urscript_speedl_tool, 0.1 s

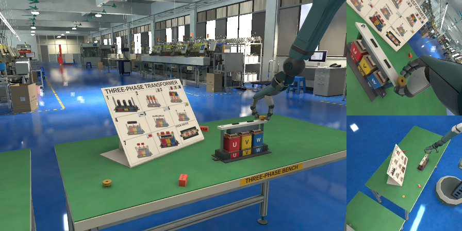R 364 268 1118, 6 100 6, -68 0 74, 34, tips 17 22 124, 24 72 125, 6 72 125. Base. Camera 416, 0 23 97, 100 1 0

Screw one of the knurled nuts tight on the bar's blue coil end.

speedl(in_tool([0.007, -0.001, 0.000, -0.10, -0.48, -0.58]), a=5)
rq_move(164)
set_thumb([0.000, 0.000, 0.000])
set_index([0.000, 0.000, 0.000])
set_middle([0.000, 0.000, 0.000])
set_base([0.000, 0.000, 0.00])
